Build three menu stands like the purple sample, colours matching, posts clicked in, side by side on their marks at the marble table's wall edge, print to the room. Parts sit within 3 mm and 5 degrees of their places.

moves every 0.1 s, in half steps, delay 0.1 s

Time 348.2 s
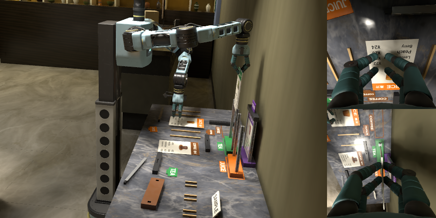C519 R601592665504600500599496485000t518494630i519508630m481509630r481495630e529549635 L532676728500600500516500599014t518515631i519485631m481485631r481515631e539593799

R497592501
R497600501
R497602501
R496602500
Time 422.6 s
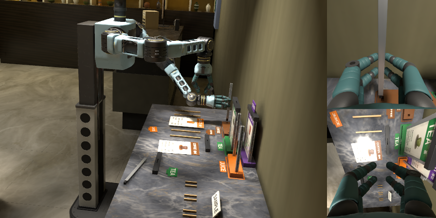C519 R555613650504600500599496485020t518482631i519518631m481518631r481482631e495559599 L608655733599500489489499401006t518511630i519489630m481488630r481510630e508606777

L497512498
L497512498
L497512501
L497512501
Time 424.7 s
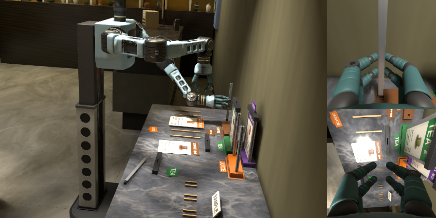C519 R555613650504600500599496485020t518482631i519518631m481518631r481482631e495559599 L607655733599500489489500401006t518511630i519489630m481488630r481511630e508606778

L498502503
L497504505
L497506505499500497500
L498508503r500455456
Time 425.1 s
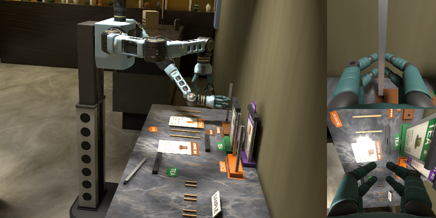C519 R555613650504600500599496485020t518482631i519518631m481518631r481482631e495559599 L607656733599500489489499401006t518511630i519489630m481488630r481511630e508606778

L499508502
L497510501
L497510501
L497512501
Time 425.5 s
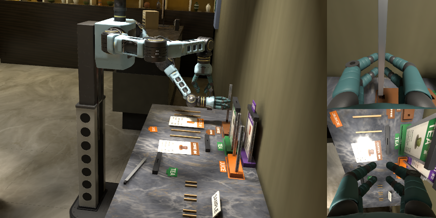C519 R555613650504600500599496485020t518482631i519518631m481518631r481482631e495559599 L607657734599499489489499401006t518511630i519489630m481488630r481510630e507607775

L498512499
L497496501
L497496501
hold
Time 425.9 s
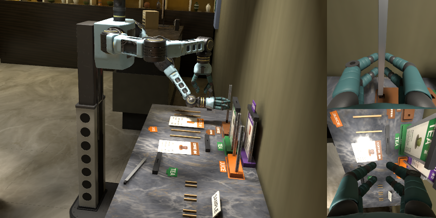C519 R554613650504600500599496485020t518482631i519518631m481518631r481482631e495559599 L607658733599499489489499401006t519511631i519489630m481489630r481511630e507607775

hold
hold
hold
L496490500500500500500
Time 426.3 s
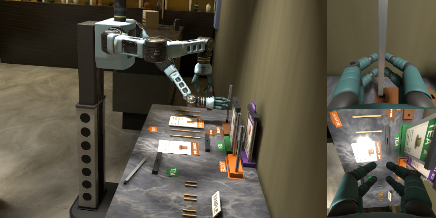C519 R555613650504600500599496485020t518482631i519518631m481518631r481482631e495559599 L607658734599499489489499401006t518511631i519489630m481489630r481511630e507607775

L497482501
L497480501
L497482501
hold
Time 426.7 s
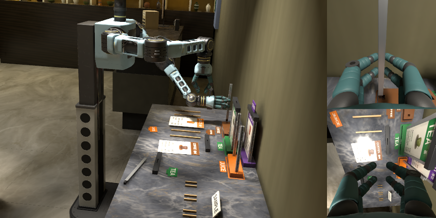C519 R555613650504600500599496485020t518482631i519518631m481518631r481482631e495559599 L607655734599499489489499401006t518511631i519489630m481489630r481511630e508606778

hold
hold
hold
L484496505491496511500
L467494506481490521500
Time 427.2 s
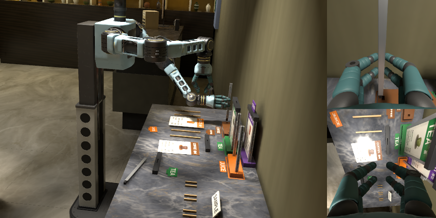C519 R555613650504600500599496485020t518482631i519518631m481518631r481482631e495559599 L607655733599499489489499401006t518511631i519489630m481489630r481511630e507606779

L440492512469482535500
L418492516460474546500
L399496521453468551500
L386500523451464555500
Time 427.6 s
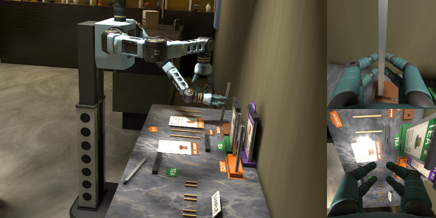C519 R555613650504600500599496485020t518482631i519518631m481518631r481482631e495559599 L598655736598517498501482402006t518511631i519489630m481489630r481511630e503605790

L377508527450460552500
L369514532450458552500
L361520539450454552500
L355526542450454552500
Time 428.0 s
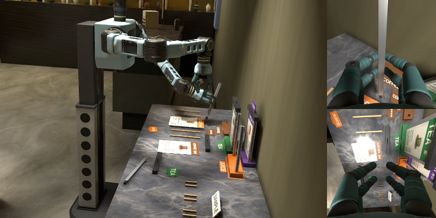C519 R555613650504600500599496485020t518482631i519518631m481518631r481482631e495559599 L580656741589546509529460413006t518511631i519489630m481489630r481511630e496604800

L347532547450452552500
L344536550451452550500
L342540553454452552500
L343544554456454553500
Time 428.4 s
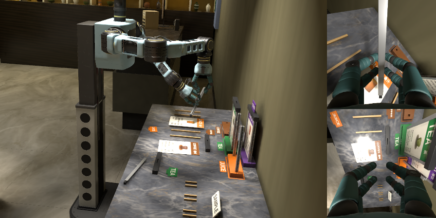C519 R555613650504600500599496485020t518482631i519518631m481518631r481482631e495559599 L556662748569571513560452436006t518511631i519489630m481489630r481511630e487601810

L347550556459454557500
L349554557461454561500
L357558555465456565500
L369558553470458566500
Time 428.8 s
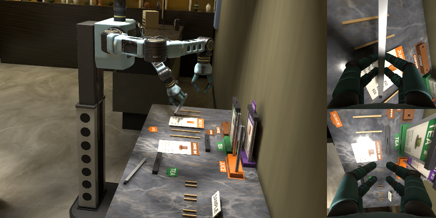C519 R555613650504600500599496485020t518482631i519518631m481518631r481482631e495559599 L532670757542590508586463463006t518511631i519489630m481489630r481511630e479593819

L396552542477462561500
L425542531484470553500
L452530519491478541500
L471520511495486529500
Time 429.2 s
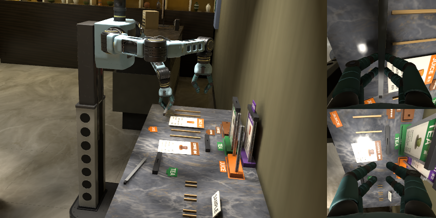C519 R555613650504600500599496485020t518482631i519518631m481518631r481482631e495559599 L516678763511599501598489484006t518511631i519489630m481489630r481511630e477589822

L483512506497490517500
hold
L495502502500498504500
hold
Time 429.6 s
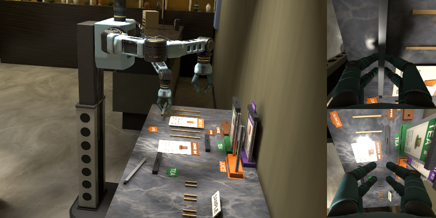C519 R555613650504600500599496485020t518482631i519518631m481518631r481482631e495559599 L513680764501600500599499489006t518511631i519489630m481489630r481511630e477589822

hold
L498500499
hold
hold
Li500545457r500455455
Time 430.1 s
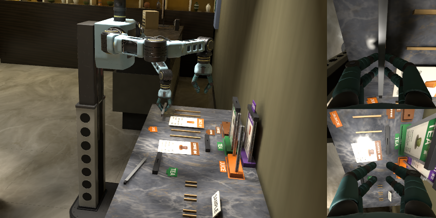C519 R555613650504600500599496485020t518482631i519518631m481518631r481482631e495559599 L513681764500600500599500489006t518511631i519489630m481489630r481511630e477590822

L498500499
L498512499
L500524500500498500500
L500534500
L500536500
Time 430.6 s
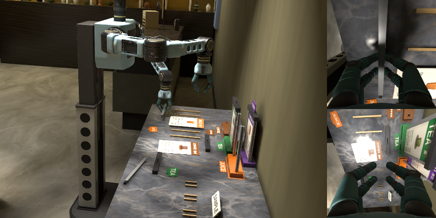C519 R555613650504600500599496485020t518482631i519518631m481518631r481482631e495559599 L513684764500600500599500490006t518511631i519489630m481489630r481511630e478591821

L498532499
L497524501
L498516499
L498512499
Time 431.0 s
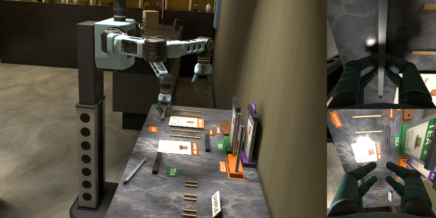C519 R555613650504600500599496485020t518482631i519518631m481518631r481482631e495559599 L513688764500600500599500490006t518511631i519489630m481489630r481511630e478594819

L498508499
hold
hold
hold
L498498499
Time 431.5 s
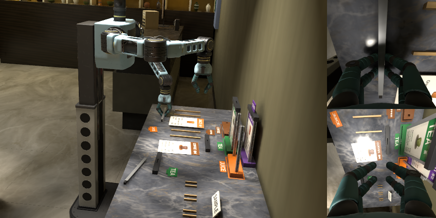C519 R555613650504600500599496485020t518482631i519518631m481518631r481482631e495559599 L513689764500600500599500490006t519511631i519489630m481489630r481511630e478594819

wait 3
L498500499t500482492i500533478m500533477r500467477
Lt500497499i500506498m500507498r500493498
Lt500502500i500498500m500498500r500502500
Lt500504500i500497500m500496500r500503500
Lt500508500i500493500m500492500r500508500
Lt500513500i500487500m500487500r500514500
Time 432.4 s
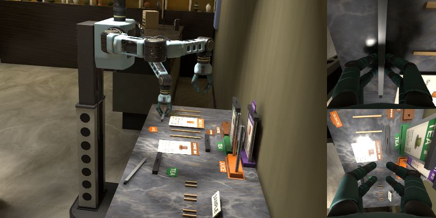C519 R555613650504600500599496485020t518482631i519518631m481518631r481482631e495559599 L513689764500600500599500490012t519514631i519486631m481485631r481513631e478594819

Lt500514500i500485500m500486500r500515500
Lt500512500i500487500m500487500r500513500
Lt500506500i500491500m500491500r500509500
Lt500499500i500496500m500496500r500504500
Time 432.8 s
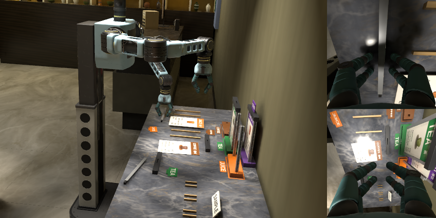C519 R555613650504600500599496485020t518482631i519518631m481518631r481482631e495559599 L513689764500600500599500490041t519529631i519472631m481471631r481528631e478594819

Lt500490498i500514497m500515497r500486497
Lt500476492i500536486m500537486r500464486
Lt500467484i500550470m500550470r500450470
Lt500506503i500492503m500493503r500508503
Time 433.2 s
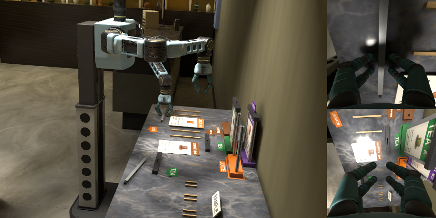C519 R555613650504600500599496485020t518482631i519518631m481518631r481482631e495559599 L513689764500600500599500490010t519515627i519489626m481488626r481513627e478594819

Lt500512505i500482506m500484505r500515505
Lt500514505i500479506m500482506r500517505
Lt500507502i500488503m500489503r500511503
Li500497501m500497501r500503501
